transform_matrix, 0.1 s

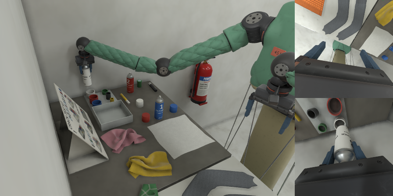R 866 -851 212, -2 -26 -96, 100 -5 -1, 51. L 519 168 384, 0 0 -100, 18 -98 0, 110. Base. Camera 1175 442 838, -44 -71 -55, -86 51 3
right matrix: 0.044 0.999 -0.020 0.866 0.964 -0.048 -0.263 -0.851 -0.264 -0.007 -0.964 0.212; gripper: 0.051
left matrix: 0.984 0.176 0.001 0.519 0.176 -0.984 0.002 0.168 0.001 -0.002 -1.000 0.384; gripper: 0.110
base: 0.000 0.000 0.000

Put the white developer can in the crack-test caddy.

right matrix: 0.045 0.999 -0.016 0.866 0.964 -0.048 -0.261 -0.851 -0.261 -0.004 -0.965 0.209; gripper: 0.040
